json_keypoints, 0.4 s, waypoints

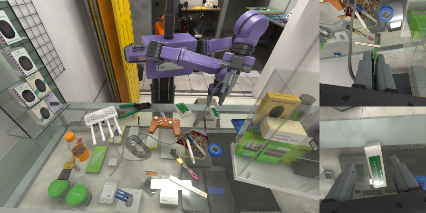R 461 169 1067, 0 0 -100, 11 99 0, 60. L 634 69 1295, 32 -29 -90, 66 75 0, 10. Base. Camera 1011 -256 1608, -73 15 -67, 20 98 -1
{"right": {"points": [461.1, 169.1, 1186.8, 456.6, 129.4, 1066.8, 465.3, 208.9, 1066.9]}, "left": {"points": [595.7, 103.4, 1403.7, 644.2, 80.2, 1295.3, 623.9, 57.5, 1295.4]}, "base": [0.0, 0.0, 0.000]}

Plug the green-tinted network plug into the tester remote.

{"right": {"points": [460.8, 172.1, 1174.2, 456.7, 135.2, 1054.2, 464.8, 208.7, 1054.1]}, "left": {"points": [595.7, 103.8, 1403.8, 640.7, 76.8, 1295.4, 627.3, 61.7, 1295.4]}, "base": [0.0, 0.0, -0.001]}
